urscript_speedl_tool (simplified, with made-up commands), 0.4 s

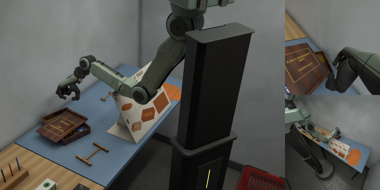R -384 953 1428, 2 100 -2, -97 2 23, 17, tips 23 31 128, 23 82 130, 8 52 90, -13 48 80. Base. Camera 1093, 1 54 84, 100 -2 0

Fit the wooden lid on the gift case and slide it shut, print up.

speedl(in_tool([-0.002, -0.011, 0.030, -0.03, 0.11, -1.06]), a=5)
rq_move(219)
set_thumb([0.000, 0.000, 0.000])
set_index([0.000, 0.000, 0.000])
set_middle([0.000, 0.000, 0.000])
set_ring([0.000, 0.000, 0.000])
set_base([0.000, 0.000, 0.000])
